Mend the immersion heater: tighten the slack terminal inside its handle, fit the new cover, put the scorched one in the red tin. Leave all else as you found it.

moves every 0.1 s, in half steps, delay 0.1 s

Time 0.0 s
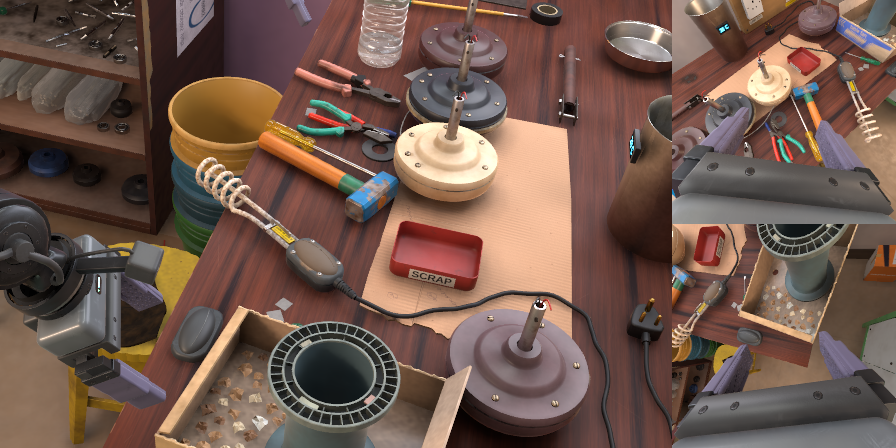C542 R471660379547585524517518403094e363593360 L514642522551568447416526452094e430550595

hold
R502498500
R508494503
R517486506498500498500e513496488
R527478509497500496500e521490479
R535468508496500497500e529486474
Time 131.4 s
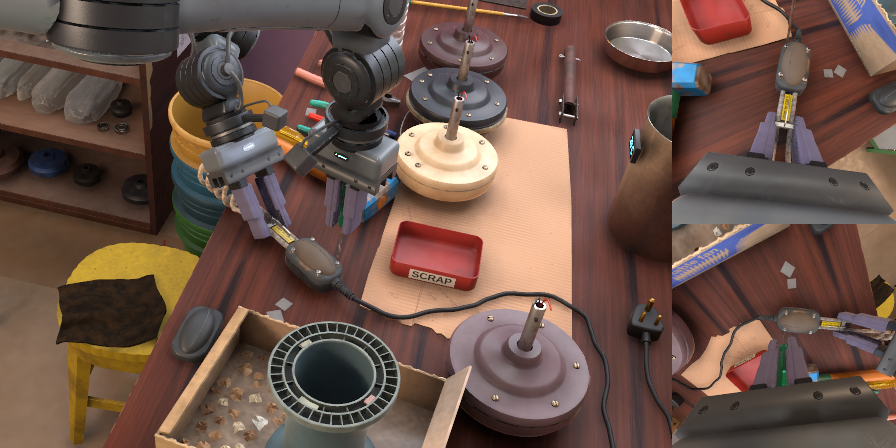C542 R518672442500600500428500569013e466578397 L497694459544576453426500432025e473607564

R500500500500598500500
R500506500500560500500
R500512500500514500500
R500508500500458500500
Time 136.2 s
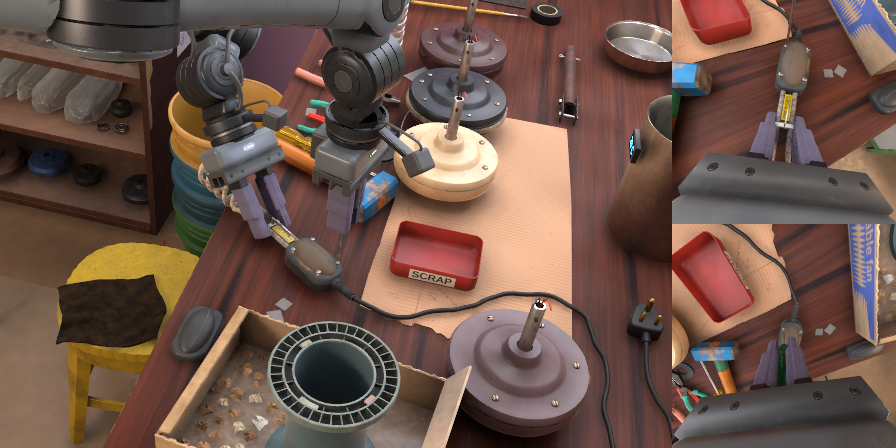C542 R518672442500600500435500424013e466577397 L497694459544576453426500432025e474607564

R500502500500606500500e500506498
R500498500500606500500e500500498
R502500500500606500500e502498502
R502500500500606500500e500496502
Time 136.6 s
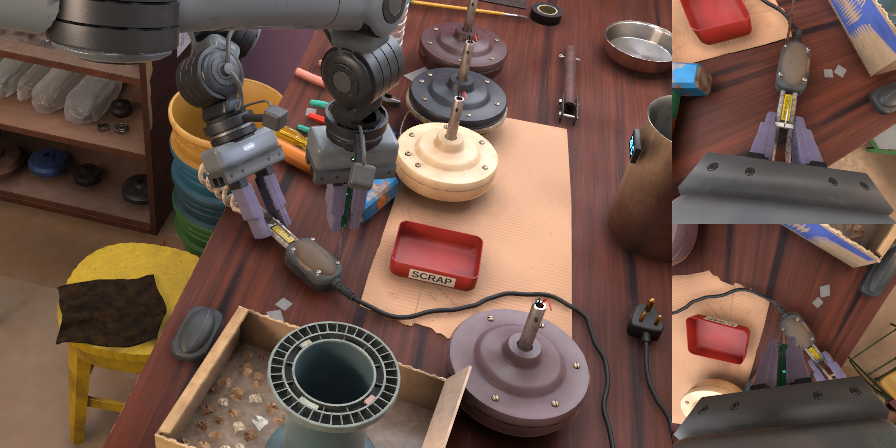C542 R518672442500600500400500495013e466578396 L497694459544576453426500432025e474607564

R500500500500606500500e502504500
R500500498500606500500e502504498
R500500498500606500500e502496500
R500500500500606500500e502498502
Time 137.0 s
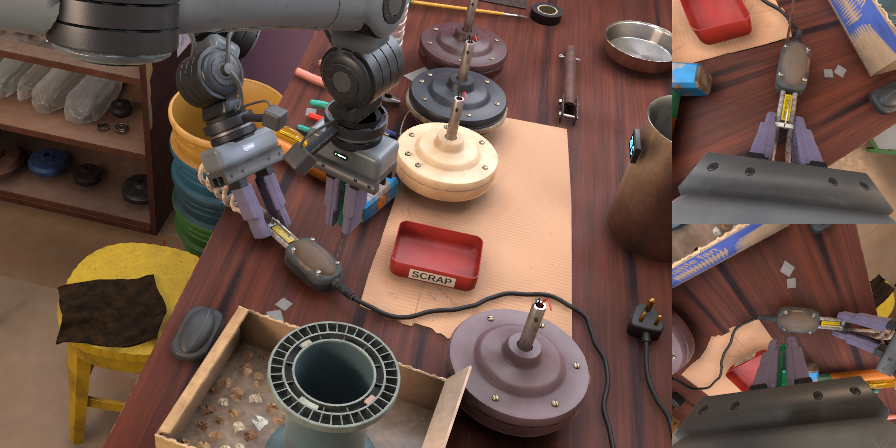C542 R518672441500600500428500570013e466578396 L497694459544576453426500432025e474607564

R500500500500598500500e500502500
R500506500500560500500
R502512500500512500500
R500508500500458500500
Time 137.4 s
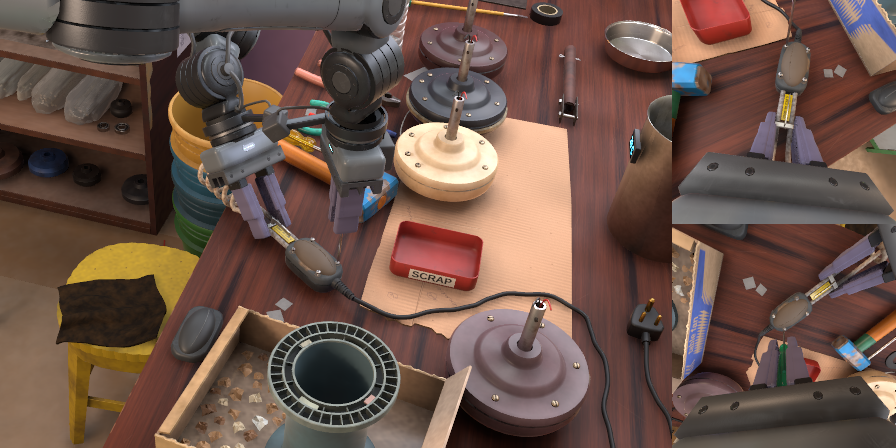C542 R518673442500600500476500597013e466579397 L497694459544577453426500432025e474607564

R500506500500414500500
R498506500500396500500
R498506500500392500500
R498506500500390500500
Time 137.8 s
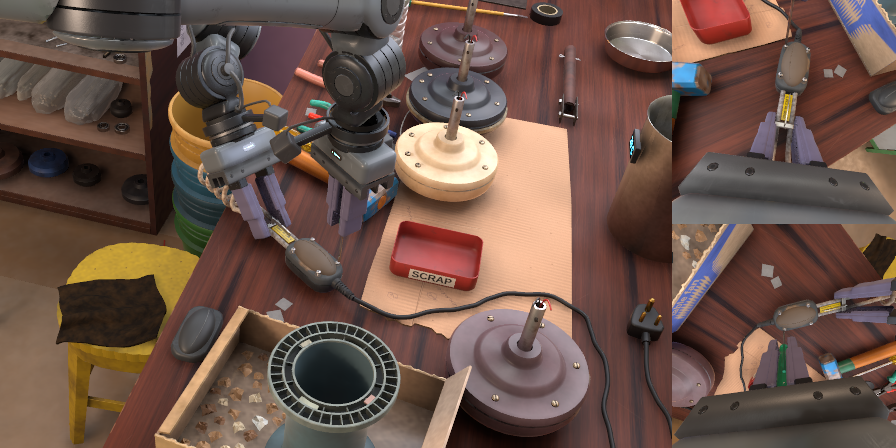C542 R519673442500600500425500566013e466575398 L497694459544577453426500432025e474607564

R498506500500390500500
R498506498500390498500
R496506499498390498500e499484508
R498506498498392498500e499500506
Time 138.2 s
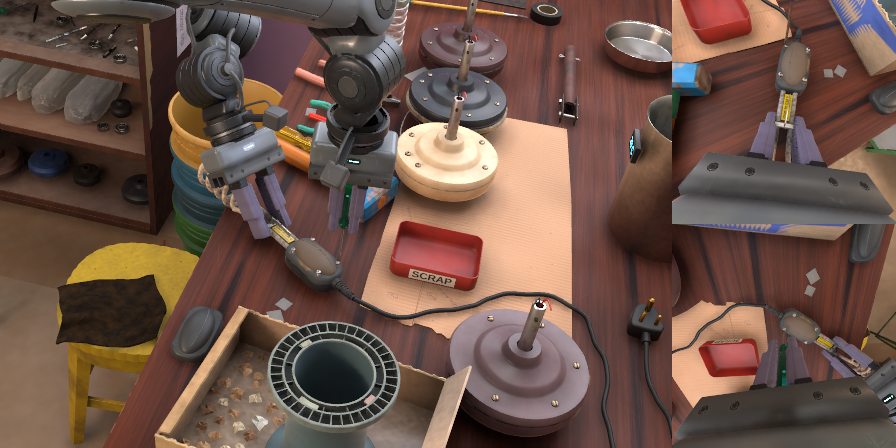C542 R518673442500600501401500489013e466570399 L497694459544576453426500432025e474607564

R498506498498392500500e500502502
R497506496500390500500e500500500
R497506496500390500500e500502500
R497506496498392500500e500508502
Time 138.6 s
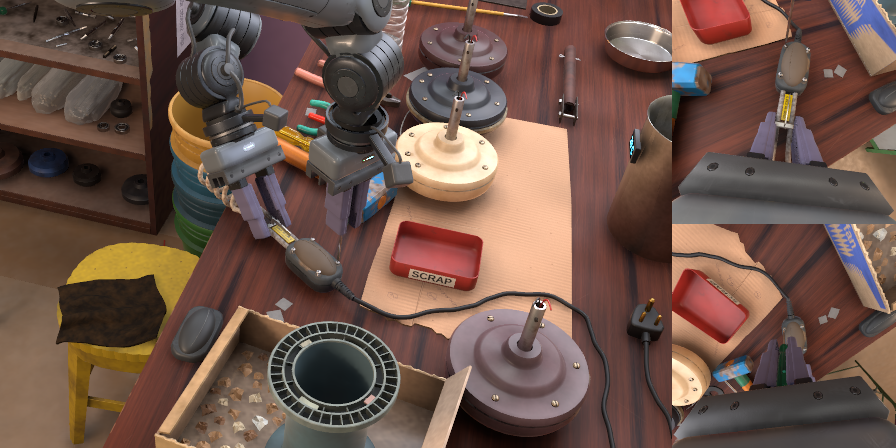C542 R518673442500600501432501427013e466570399 L497694459544577453426500432025e474607564

R498506498498390498500
R498506498498390498500e500500502
R499506496498392500500e502508498
R499506496500392500500e500504500
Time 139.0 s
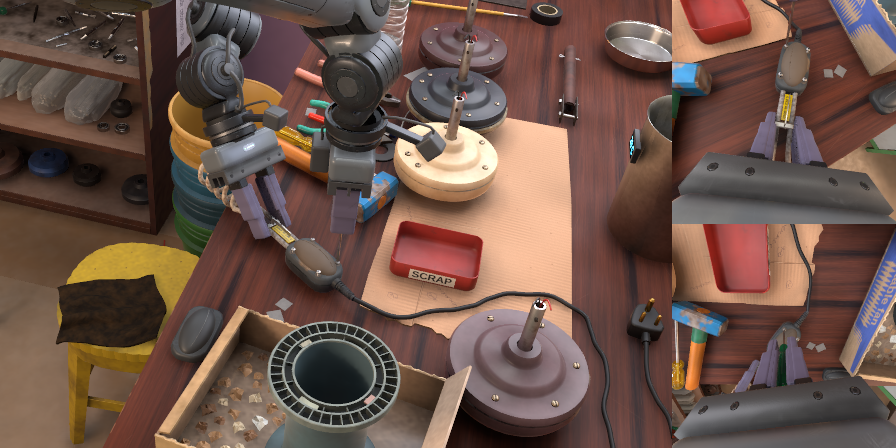C542 R518673442500600500507500400013e466570400 L497694459544577453426500432025e474607564

R499506496500390500500e500498502
R500506498498390498500e500504502
R500506498498392498500e500504502
R500506498500392500500e500502502
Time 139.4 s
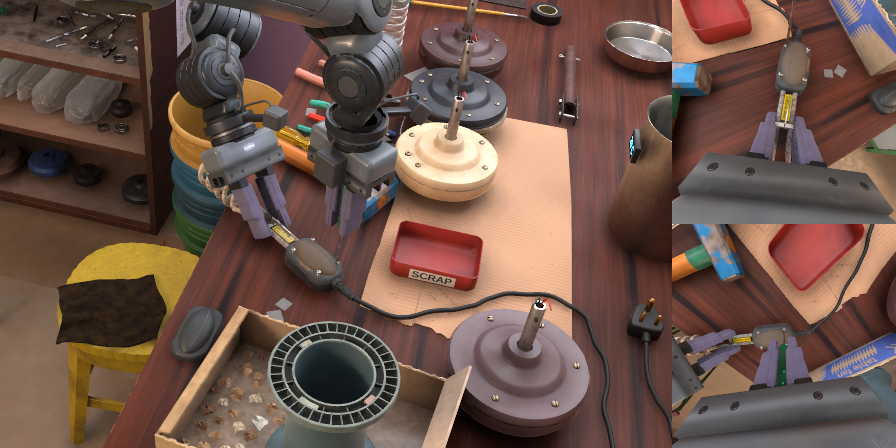C542 R518673442500600500584500445013e466570400 L497694459543577453426500432025e474607564

R500506498500390500500e500502502
R500506498500390498500e500502500
R500506498500398498500e500506498
R500506498498436500500
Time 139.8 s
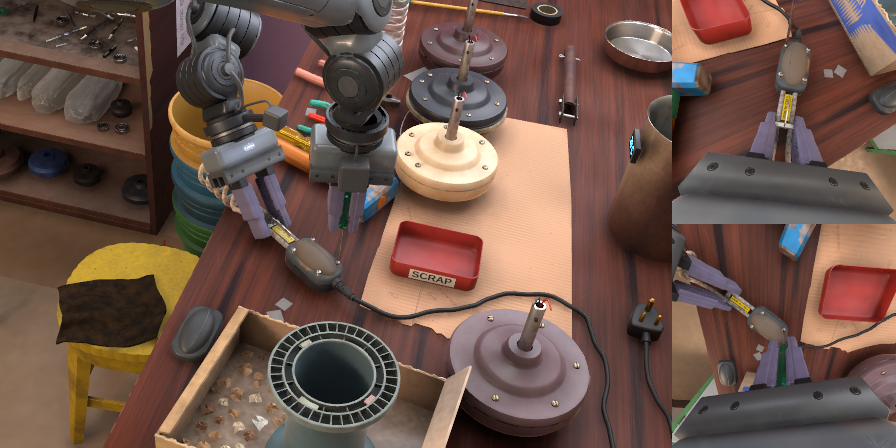C542 R518673442500600500599500513013e466569400 L497694459544577453426500432025e474606564

hold
R500506498500494498500
hold
hold
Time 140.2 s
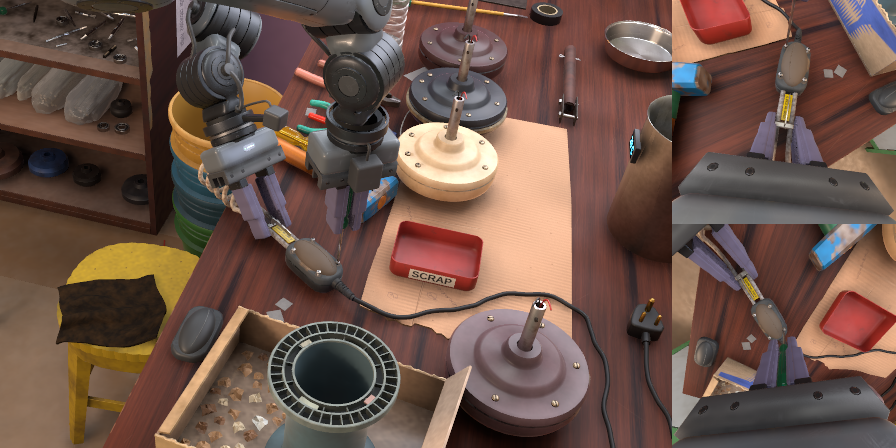C542 R518673442500600500592500540013e466569400 L497694459544577453426500432025e474607564

R500500498
R500494498498506500500
R500494500500544500500
R500496502500584500500
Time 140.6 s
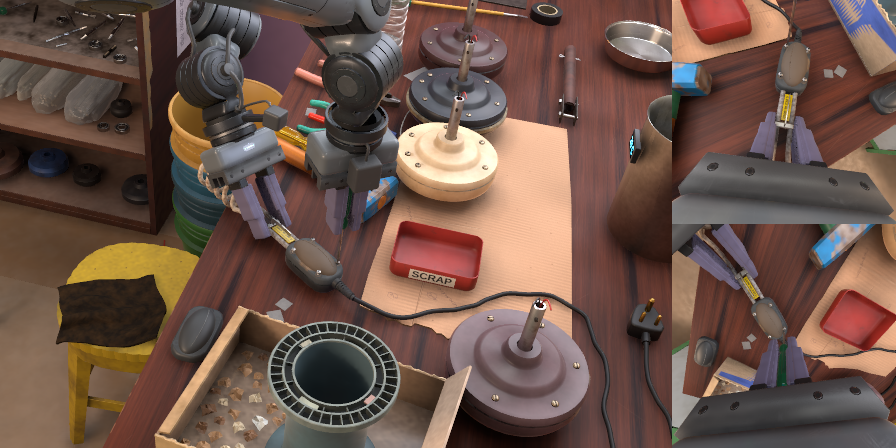C542 R518672441500600500594500534013e466570399 L497694459544576453426500432025e474607564

R500500498500602500500
R500500500500606500500
R500500500500606500500
R500500500500604500500
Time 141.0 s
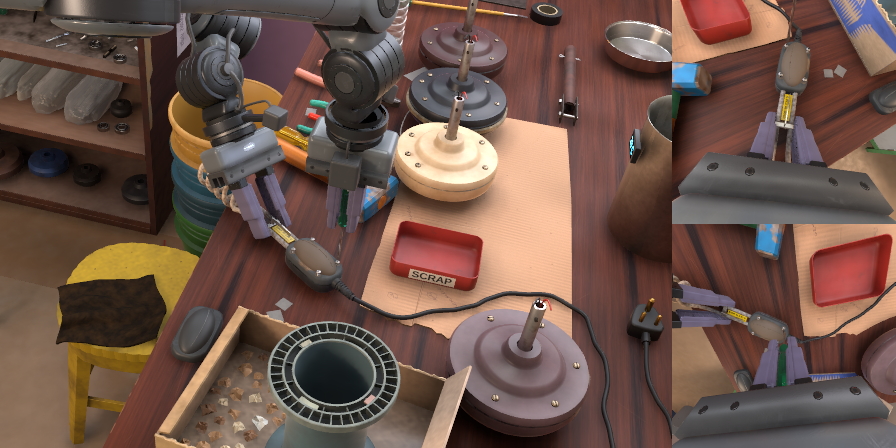C542 R518672441500600500591500457013e466576396 L497694459544576453426500432025e474607564

R500500500500604500500e499514496
R498500500498606500500e499500504
R500500500500606500500e502498502
R500500500500606500500e500500500
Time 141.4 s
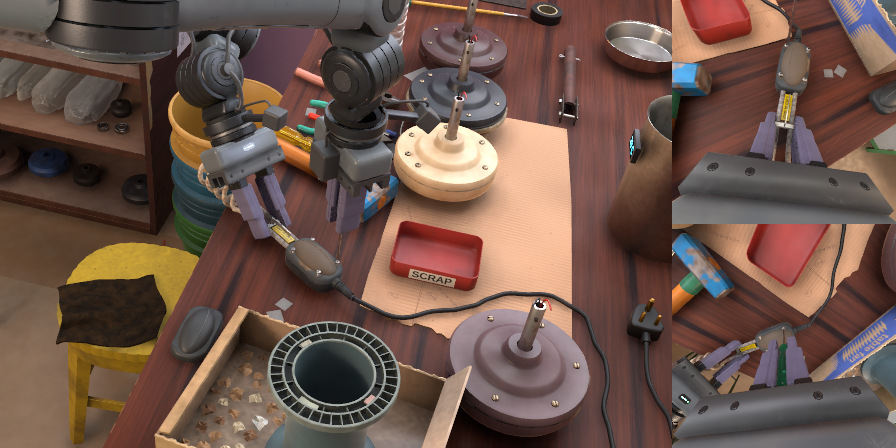C542 R518672442500600500532500405013e466578396 L497694459544576453426500432025e474606564

R502500500500606500500e502500502
R500502502500606500500e500500502
R500498500500606500500e502498500
R500500500500606500500e502500500
